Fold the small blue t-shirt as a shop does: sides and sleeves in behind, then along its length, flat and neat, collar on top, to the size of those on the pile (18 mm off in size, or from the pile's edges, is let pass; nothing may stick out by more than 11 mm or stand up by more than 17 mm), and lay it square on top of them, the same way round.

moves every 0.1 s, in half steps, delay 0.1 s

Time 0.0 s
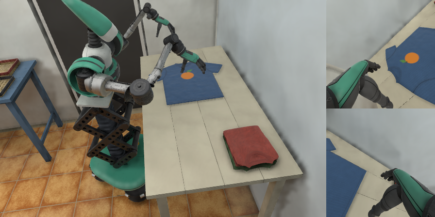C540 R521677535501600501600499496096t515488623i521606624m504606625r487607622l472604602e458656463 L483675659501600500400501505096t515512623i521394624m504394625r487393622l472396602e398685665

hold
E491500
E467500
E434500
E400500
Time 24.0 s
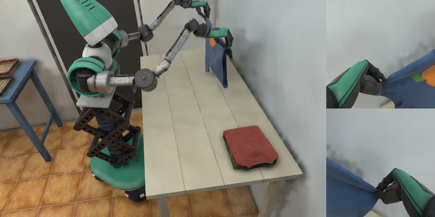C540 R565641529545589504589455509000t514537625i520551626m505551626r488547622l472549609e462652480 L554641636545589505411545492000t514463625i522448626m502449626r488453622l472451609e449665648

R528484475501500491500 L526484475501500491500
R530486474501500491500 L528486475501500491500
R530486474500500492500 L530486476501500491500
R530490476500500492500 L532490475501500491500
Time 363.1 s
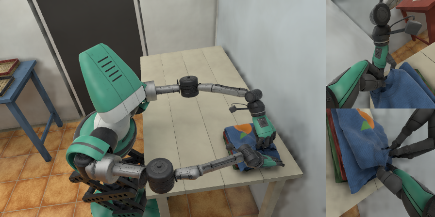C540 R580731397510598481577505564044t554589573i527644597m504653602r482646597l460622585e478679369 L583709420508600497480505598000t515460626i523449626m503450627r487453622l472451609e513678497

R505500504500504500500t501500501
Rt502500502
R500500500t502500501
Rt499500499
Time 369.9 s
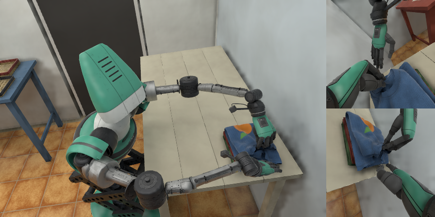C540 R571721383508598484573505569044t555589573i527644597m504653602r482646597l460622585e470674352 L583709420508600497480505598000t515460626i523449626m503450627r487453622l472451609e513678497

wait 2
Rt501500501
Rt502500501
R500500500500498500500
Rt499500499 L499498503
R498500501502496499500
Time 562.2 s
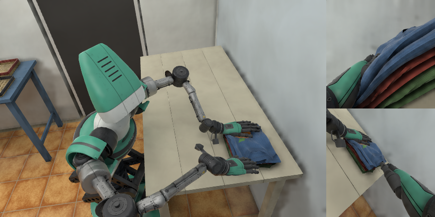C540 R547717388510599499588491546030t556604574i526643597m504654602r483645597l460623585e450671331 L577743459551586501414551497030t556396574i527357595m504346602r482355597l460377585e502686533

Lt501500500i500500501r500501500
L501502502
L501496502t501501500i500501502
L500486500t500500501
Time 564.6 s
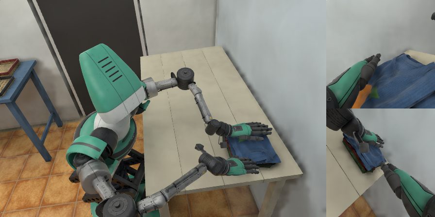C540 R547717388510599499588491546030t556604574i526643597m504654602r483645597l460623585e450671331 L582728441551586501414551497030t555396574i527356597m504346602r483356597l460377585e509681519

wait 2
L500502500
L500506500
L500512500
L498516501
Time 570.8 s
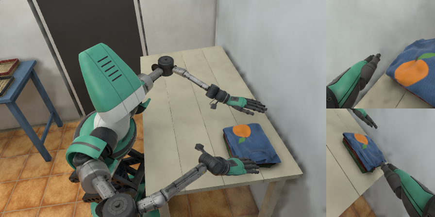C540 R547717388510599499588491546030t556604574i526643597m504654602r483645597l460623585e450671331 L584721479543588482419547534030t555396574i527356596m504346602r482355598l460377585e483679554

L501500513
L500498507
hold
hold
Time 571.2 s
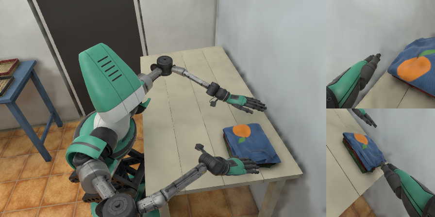C540 R547717388510599499588491546030t556604574i526643597m504654602r483645597l460623585e450671331 L585721481543588481419547536030t555396574i527356596m504346602r482355598l460377585e481679555

R508500505502500499500
R516500511502502496500
R527500521503506493500
R537502529505508490500
R542504535507508489500
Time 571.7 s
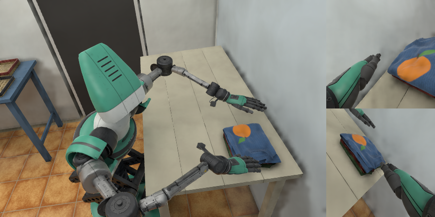C540 R551717390513599501589488544030t556604574i526643597m504654602r483645597l460623585e452671332 L585721481543588481419547536030t555396574i527356596m504346602r482355598l460377585e481679555

R546506537508508486500
R546506540508510486500 L500500500500502500500
R544510541508510486500
R544510541508510486500
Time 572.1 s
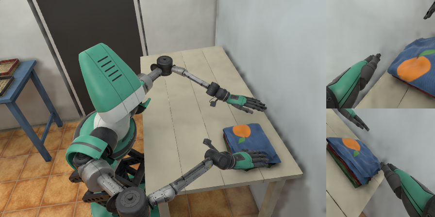C540 R561719399522597506590477536030t556604574i526643597m504654602r483645597l460623585e460674339 L585721481543588481420547537030t555396574i527356596m504346602r482355598l460377585e481679555

R541512541507510484500e530510531 L500498500
R539512542507510484500 Le502498499
R537514541508508486500
R535514542508508486500
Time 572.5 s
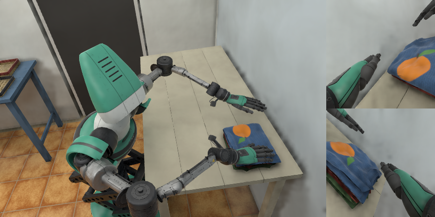C540 R570721407531595508590468530030t556604574i526643597m504654602r483645597l460623585e465676344 L585721481543588481420547537030t555396574i527356596m504346602r482355598l460377585e482679555

R534518540506510487500
R533520543505512485500
R530526542504512484500
R525530541502510485500
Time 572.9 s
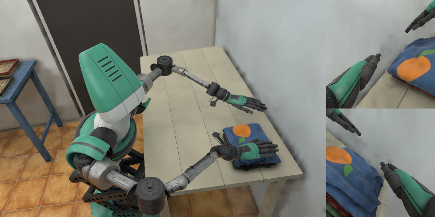C540 R577724416541591510588458521030t556604574i526643597m504654602r483645597l460623585e470682352 L585721481543588481420547537030t555396574i527356596m504346602r482355598l460377585e481679555

R521528534502508487500
R516522526501506490500
R510516517500504493500
hold
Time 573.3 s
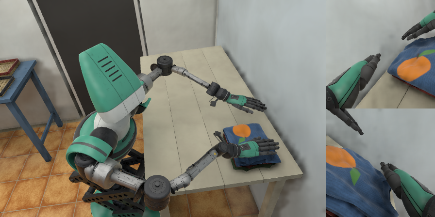C540 R582730423549587509585450515030t556604574i526643597m504654602r483645597l460623585e473691359 L585721481543588480420547537030t555396574i527356596m504346602r482355598l460377585e482679555

R499502503
hold
hold
R500502500
R500508500
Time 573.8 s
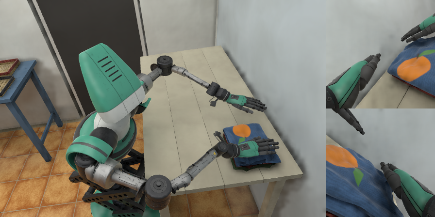C540 R583731424551586509585449515030t556604574i526643597m504654602r483645597l460623585e474693360 L585721481543588480420547537030t555396574i527356596m504346602r482355598l460377585e481679555

R500514500
R500518500
R500520500e501506502
R498520501e501506502
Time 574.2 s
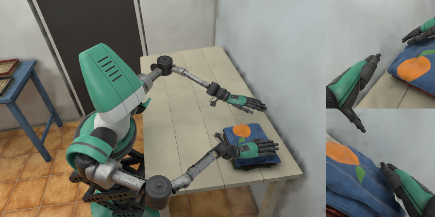C540 R583734424551586509585449515030t556604574i526643597m504654602r483645597l460623585e474694361 L585721481543588480420547537030t555396574i527356596m504346602r482355598l460377585e481679555

R500520500e499510503
R500520500e498512504
R499520498e498512504
R497522499e498514504
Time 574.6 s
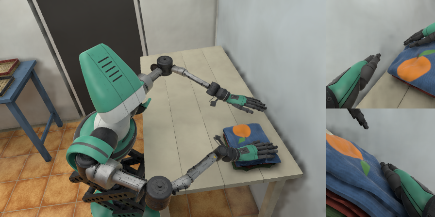C540 R583739424551586509585449515030t556604574i526643597m504654602r483645597l460623585e474697362 L585721481543588480420547537030t555396574i527356596m504346602r482355598l460377585e481679555

R498522501e498514504
R498520501e499512505
R500516500e499510503
R500512500e499508503
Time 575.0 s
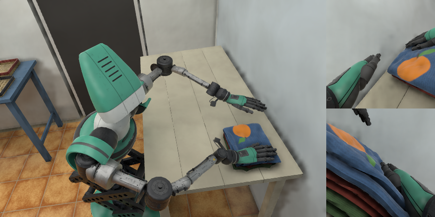C540 R583743424551586509585449515030t556604574i526643597m504654602r483645597l460623585e473699362 L585721481543588480420547537030t555396574i527356596m504346602r482355598l460377585e481679555

Re501506502
hold
hold
hold
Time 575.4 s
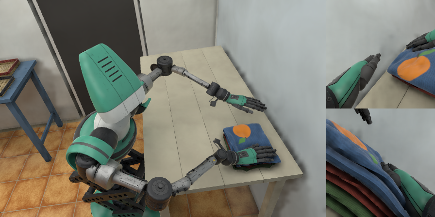C540 R583744424551586509585449514030t556604574i526643597m504654602r483645597l460623585e473699363 L585721481543588480420547537030t555396574i527356596m504346602r482355598l460377585e482679555

hold
R500494500
R500484500
R501468497t499500501
R501456497
R499446498
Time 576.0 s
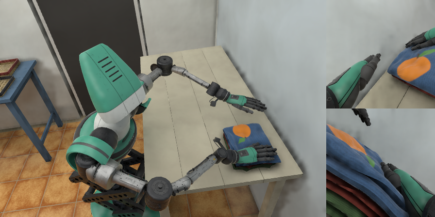C540 R583740424551586509585449515030t555604575i526643597m504654602r483645597l460623585e474697361 L585721481543588480420547537030t555396574i527356596m504346602r482355598l460377585e481679555

R500444496t501500500e501464490
R501450490500496500500e499462487
R504458484499490503500
R507468473500486504500
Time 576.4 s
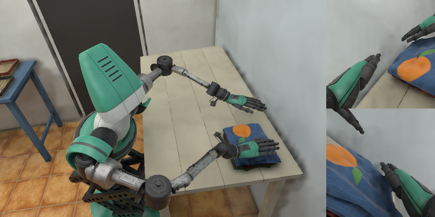C540 R583730423551586509584449515030t556604575i526643597m504654602r483645597l460623585e474691360 L585721481543588480420547537030t555396574i527356596m504346602r482355598l460377585e481679555

R509470462500486504500
R509474457499488503500
R510476454498488504500
R509482457499486505500
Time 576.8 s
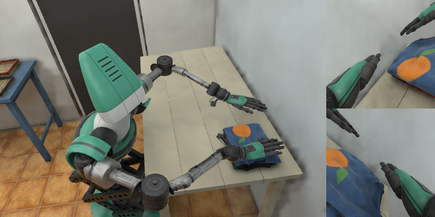C540 R585724416547587513584451524030t556604575i526643597m504654602r483645597l460623585e472684356 L585721481543588480420547537030t555396574i527356596m504346602r482355598l460377585e482679555

R509484457499486505500
R510486459499486505500
R511486460498486504500
R509490464498484504500
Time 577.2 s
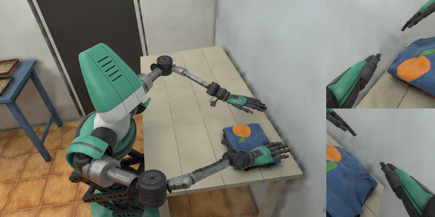C540 R587721408542589516583455533030t556604575i526643597m504654602r483645597l460623585e471675354 L585721481543588480420547537030t555396574i527356596m504346602r482355598l460377585e481679555

R509494464499482505500
R509494464499482505500
R510494466498482504500
R510494466496484505500
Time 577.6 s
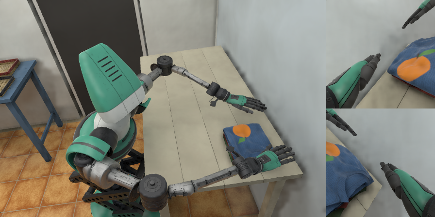C540 R589719399536591521579458544030t556604575i526643597m504654602r483645597l460623585e472684356 L585721481543588480420547537030t555396574i527356596m504346602r482355598l460377585e481679555

R510496466496484505500
R509496469498486504500
R506498475499488503500
R504498484498492501500
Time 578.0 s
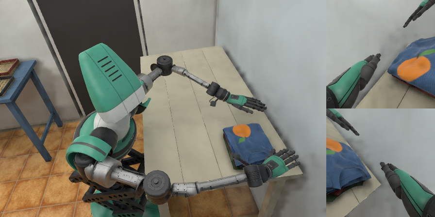C540 R590719393532592522576461553030t556604575i526643597m504654602r483645597l460623585e475685362 L585721481543588480420547537030t555396574i527356596m504346602r482355598l460377585e481679555

R503498489498494501500
hold
hold
hold
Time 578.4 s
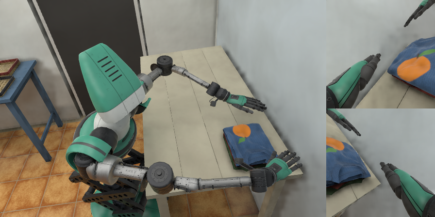C540 R591718391530593524573462557030t556604575i526643597m504654602r483645597l460623585e478684369 L585721481543588480420547537030t555396574i527356596m504346602r482355598l460377585e481679555

hold
R496496498 L493496504
R489494497498502501500 L487494510501500502500
R478490495 L479488515
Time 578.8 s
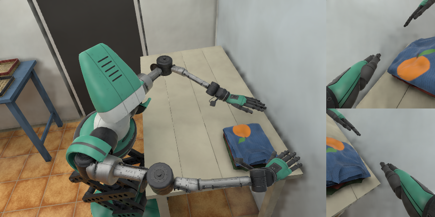C540 R590718390529593523574463556030t556604575i526643597m504654602r483645597l460623585e477684365 L584720482542589481420546537030t555396574i527356596m504346602r482355598l460377585e480679556

R470488493498502501500 L470484520502498503500
R463484490499502503500 L463480527502498503500
R460482492499502503500 L459478529500498504500
R460480492499502503500 L460478531501500506500
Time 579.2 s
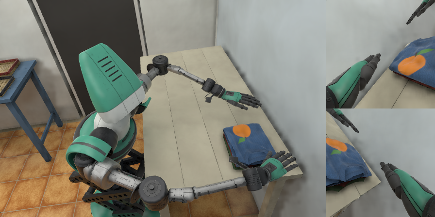C540 R583715388529593521575464556030t556604575i526643597m504654602r483645597l460623585e470684352 L577717487541590482418544536030t555396574i527356596m504346602r482355598l460377585e473680561

R460480492498502504500 L459480529
R460482492e470478458 L459478529503500505500
R460484492498502504500 L458480530503498505500
R459480490 L460478531501498506500
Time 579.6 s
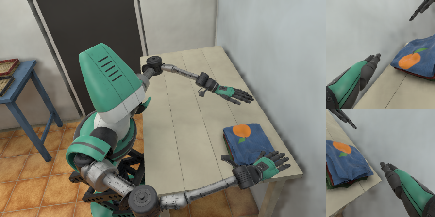C540 R576712387527594519576466555030t556604575i526643597m504654602r483645597l460623585e465681344 L569713493538591484417541537030t555396574i527356596m504346602r482355598l460377585e466682564

R459480490498502504500 L460478531e457520510
R460482489 L460478531500500504500e460522511
R462482491500502504500 L459480529503500505500e460522508
R462482491499502505500 L459480529503498505500
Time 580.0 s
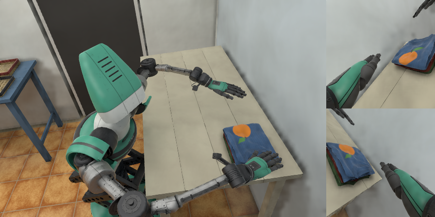C540 R567708385526595518578469554030t556604575i526643597m504654602r483645597l460623585e458677337 L561709500535592485415539536030t555396574i527356596m504346602r482355598l460377585e457686566

R460480492498502504500 L459478529500498504500
R463484492 L461480528501498506500
R468484494499502503500 L469480526
R476488496 L478486518502500503500
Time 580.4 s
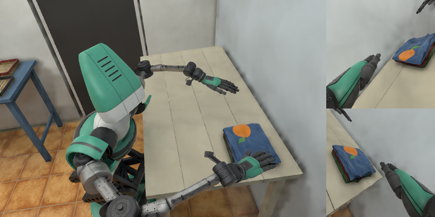C540 R559704383524596516580471553030t556604575i526643597m504654602r483645597l460623585e451674331 L551704506532594487413535536030t555396574i527356596m504346602r482355598l460377585e447690568

R484492496 L484492512
R493496497498500501500
hold
hold
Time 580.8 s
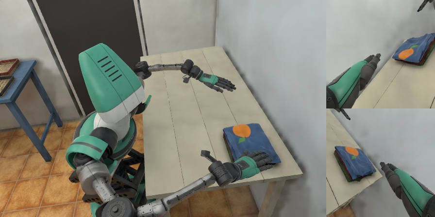C540 R557703382523596515580472553030t556604575i526643597m504654602r483645597l460623585e449674330 L549703508532594487413534536030t555396574i527356596m504346602r482355598l460377585e445691568

hold
hold
hold
hold
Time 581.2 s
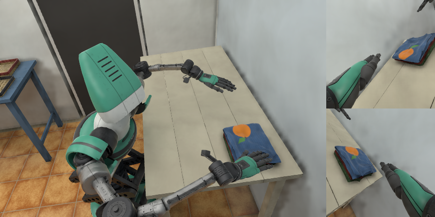C540 R557703382523596515580472553030t556604575i526643597m504654602r483645597l460623585e450674330 L549703508531594487413534536030t555396574i527356596m504346602r482355598l460377585e446691568

hold
hold
hold
hold
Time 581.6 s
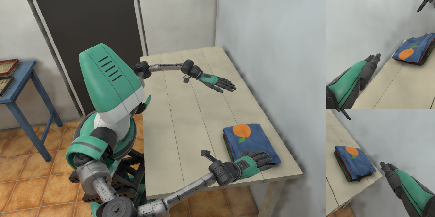C540 R557703382523596515580472553030t556604575i526643597m504654602r483645597l460623585e450674330 L549703508531594487413534536030t555396574i527356596m504346602r482355598l460377585e446691568

done
